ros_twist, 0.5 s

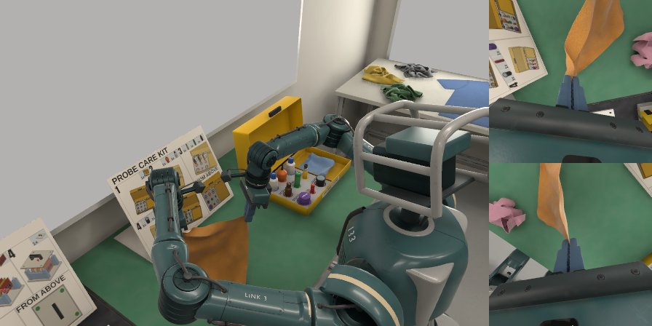R 435 13 997, 12 13 -98, 80 -60 2, 2. L 548 182 999, 8 -17 -98, -84 52 -16, 2. Base. Camera -57 705 1753, 49 -67 -56, -81 -59 0

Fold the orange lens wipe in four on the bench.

right_twist: {linear: {x: -0.022, y: -0.099, z: 0.079}, angular: {x: 0.04, y: -0.15, z: 0.46}}
right_gripper: {position: 0.000}
left_twist: {linear: {x: -0.083, y: -0.064, z: 0.085}, angular: {x: -0.12, y: -0.03, z: 0.39}}
left_gripper: {position: 0.000}
cmd_vel: {linear: {x: 0.000, y: 0.000}, angular: {z: 0.000}}
